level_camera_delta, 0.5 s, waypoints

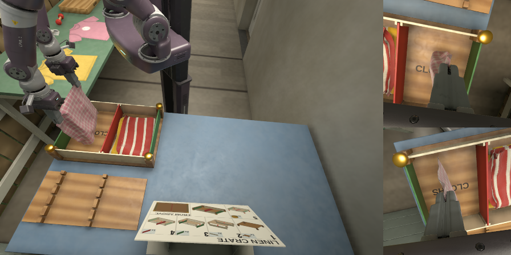R -479 580 600, 10 99 -3, 99 -11 -6, 2. L -487 592 410, -1 99 -14, -100 -1 6, 2. Base. Camera 1644, 5 83 55, 100 -6 0

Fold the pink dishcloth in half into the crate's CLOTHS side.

R499483501497500491498 L499484502486501500498 B500500500
